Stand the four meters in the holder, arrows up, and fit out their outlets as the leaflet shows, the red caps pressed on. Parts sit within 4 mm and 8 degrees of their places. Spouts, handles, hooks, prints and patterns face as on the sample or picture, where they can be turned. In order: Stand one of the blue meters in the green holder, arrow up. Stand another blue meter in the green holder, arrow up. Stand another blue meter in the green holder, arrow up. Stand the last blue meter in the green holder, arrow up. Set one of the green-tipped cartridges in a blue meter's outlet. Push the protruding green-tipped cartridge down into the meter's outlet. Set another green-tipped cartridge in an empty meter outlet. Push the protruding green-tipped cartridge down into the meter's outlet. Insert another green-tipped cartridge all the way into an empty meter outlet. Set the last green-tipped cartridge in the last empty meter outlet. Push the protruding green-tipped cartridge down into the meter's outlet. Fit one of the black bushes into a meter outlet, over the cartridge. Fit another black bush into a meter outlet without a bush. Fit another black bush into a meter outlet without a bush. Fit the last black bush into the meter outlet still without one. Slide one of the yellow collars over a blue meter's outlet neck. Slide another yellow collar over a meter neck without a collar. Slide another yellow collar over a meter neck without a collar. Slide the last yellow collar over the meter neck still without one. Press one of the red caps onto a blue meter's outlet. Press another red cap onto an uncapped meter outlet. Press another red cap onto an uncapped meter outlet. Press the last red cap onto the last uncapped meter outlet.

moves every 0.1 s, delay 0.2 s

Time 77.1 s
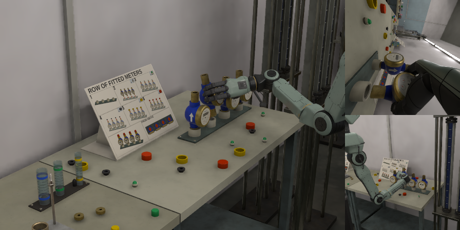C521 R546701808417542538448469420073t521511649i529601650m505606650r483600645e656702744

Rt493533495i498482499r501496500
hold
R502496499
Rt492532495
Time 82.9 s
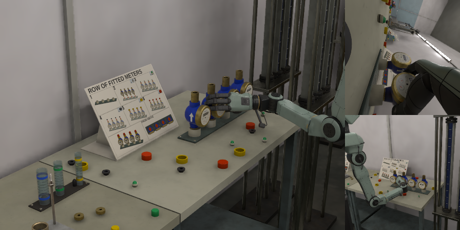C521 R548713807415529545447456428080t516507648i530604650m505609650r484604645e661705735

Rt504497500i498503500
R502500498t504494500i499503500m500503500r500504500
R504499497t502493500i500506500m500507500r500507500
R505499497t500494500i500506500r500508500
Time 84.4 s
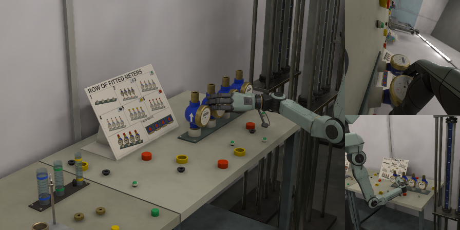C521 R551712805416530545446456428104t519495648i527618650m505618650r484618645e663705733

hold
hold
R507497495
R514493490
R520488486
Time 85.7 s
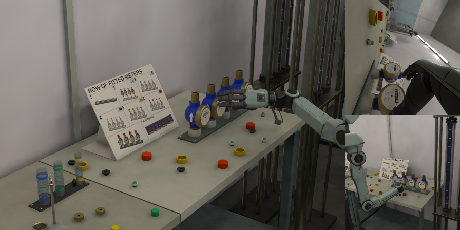C521 R563705797416530545446456428104t519495648i527618650m505618650r484618645e671707722

Rt500499500i500501500r500498500
Rt500497500i501504500m501502500r500478498
Rt500494500i503505500m502505500r501444479
Rt500494499i503504500m503507500r502437450
Ri502503499r503459444
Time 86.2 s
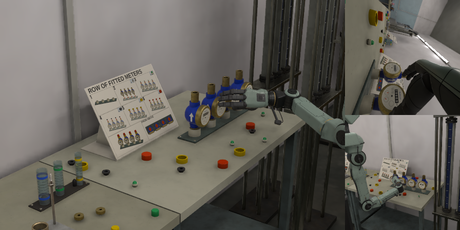C521 R563705796416530545446456428109t519492648i528621650m506619650r484602644e671707722

hold
Rr501498486
Rr500500493
Rr500501495
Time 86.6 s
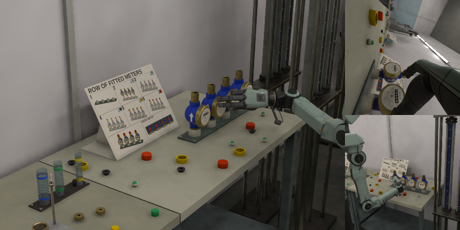C521 R563705796416530545446456428115t519488647i530621650m508625650r487548586e671707722

R500500498499501498500t500508501i500500499m500497500
R500501494497502495500t500511501i500496499m500494500
R500501490495504492500t500513501i501494499m500491500
R500502486493506488500t500511500i501494498m500490500
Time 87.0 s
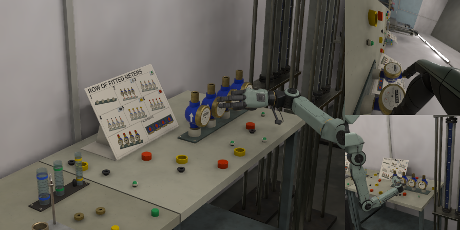C521 R563705796417532545445457429110t519492648i530618651m508623650r487549580e671707722

R499502484491506487500t500511500i500493499m500489500
R499502484490506487500t500511500i500492500m500489500
R499503484490506487500t500511500i500490500m500489500
R499503484490506487500t500511500i500489500m500490500
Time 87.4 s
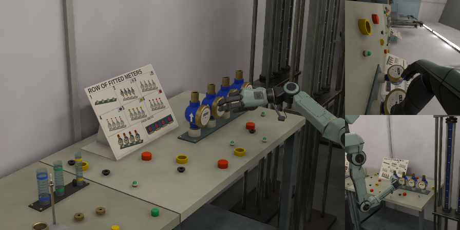C521 R563707790428552547431460439084t519507649i531609650m508610650r487549580e673707718

R499503484490506487500t500510500i500489500m500490500
R499502485490507488500t500509500i500490500m500489500
R499503486489507488500t500508500i500490500m500489500
R499503485488506488500t500508500i500489500m500489500
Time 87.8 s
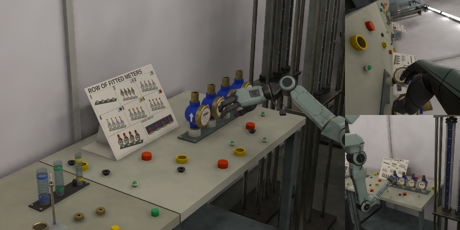C521 R563709782446571544418467452057t519520649i531596650m508597650r487549580e674707718

R499504485488506489500t500507500i500490500
R499503486488507489500t501506499i500497500m500496499r500500498
R499503486488507489500t500498500i500499500m500499500r500500499
R499504486487506489500t500500501i500498500m500497500
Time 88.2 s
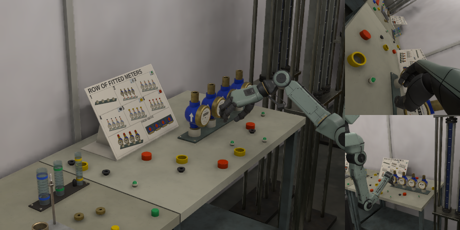C521 R564712776464587535409476467035t519530649i531583650m508584650r487549580e670707721

R499505486487506489500t500505499i500496499m500497499
R498504486487506490500t502521495i499490498m500491497r500500497
R499505486486506491500t500501500i500501500m500500501r500500501
R499507487486506491500t500505499i500498500m500498500r500500499
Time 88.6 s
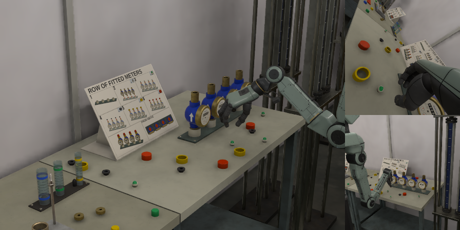C521 R564714769483596520403487480028t520533648i531580649m508581649r487549579e664706725

R499511489488505492500t499490502i501504501m500503501r500500502
R500517492492504495500
R500516496496502498500m500502501
R500508499
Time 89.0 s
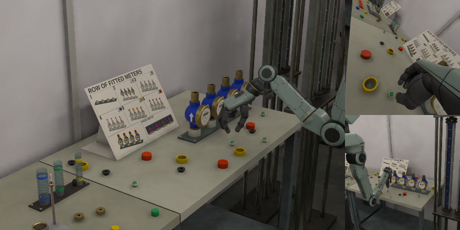C521 R565718762496600502401496490024t520536648i531579649m508580649r487549579e658705728

R500502500500500500500
hold
hold
hold
hold
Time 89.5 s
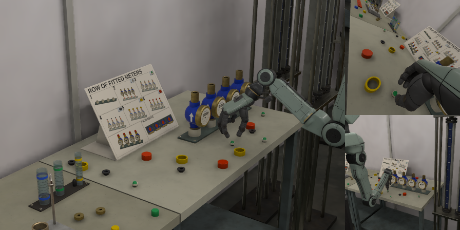C521 R565722762497600500400497491030t519532648i531580650m508581650r487549580e659705728

hold
R500509499
R500518499t500501500i500499500m500498500
R500520499t500504500i500496500m500495500
R499517500m500495500
R500510500t500504500i500496500m500495500
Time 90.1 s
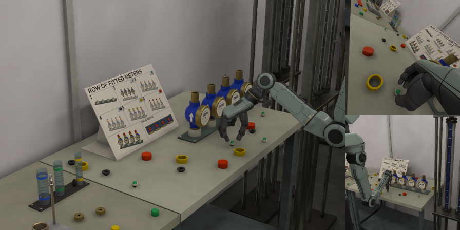C521 R565727761497600500400497491028t519532648i531580650m508580650r487549580e661706727

Rt500503500i500496500m500495500
R500500500t500503500i500496500m500495500
Rt500503500i500496500m500495500
Rt500503500i500496500m500495500
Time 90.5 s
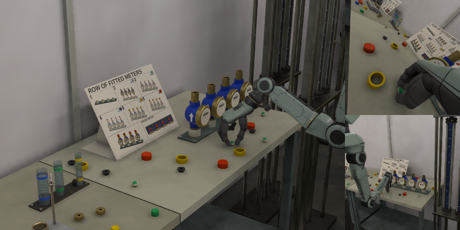C521 R564731761497600500400497491017t520537648i531574650m508573650r487549580e663706726

Rt500499500i500495500m500499499
Ri500495500m500500499
Ri499495500
Rt500505499i499500499m500497499
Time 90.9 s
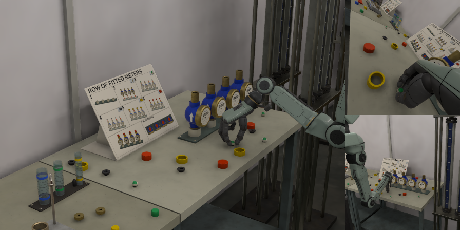C521 R564731761497600500400497491013t520538649i531569650m508570650r487549580e663706726

Rt501510498i499499499m500496499r500500497
Rt501507499i500501500m500497500r500500496
Ri500499499m500497499
Rt500505499i499497499r500500497
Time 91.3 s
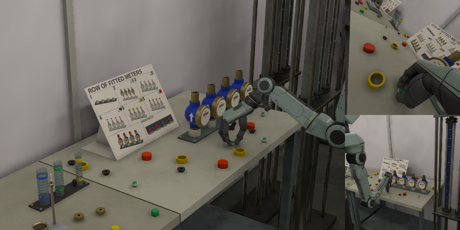C521 R564731761497600500400497491011t520539648i531569650m508570650r487549578e663706726

Rt500506498m500495498r500500497
Rt500507498r500500497
Rr500500497
Rr500501497
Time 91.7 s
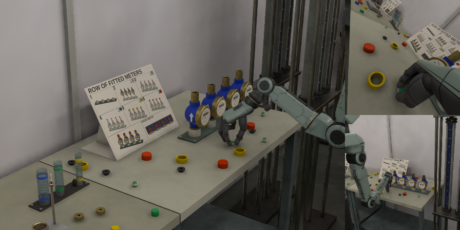C521 R564731761497600500400497491011t520539648i530569650m508569650r487549574e663706726

Rr500501497
Rr500501497
R500498500t500508498i500497499m499495498
R499488501500501500500r499501498
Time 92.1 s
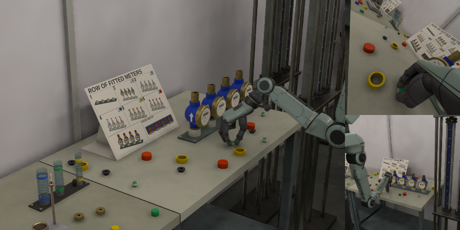C521 R564731761497600500400497491011t520539648i530569650m509569650r487550570e663706726

R497476502500503500500r499502499
R492466506500507500500
R486460510500511500500
R481458513500514499500t499509498i499497499m500494498
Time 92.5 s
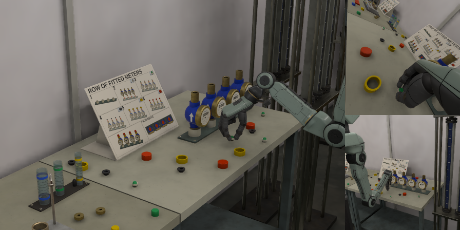C521 R563723762497600500400497495010t520539648i531568650m508569650r486552568e661706727

R479457514500517499500i499496499
R478456514500517500500
R478457514500517500500t500510497
R477458515500517500500
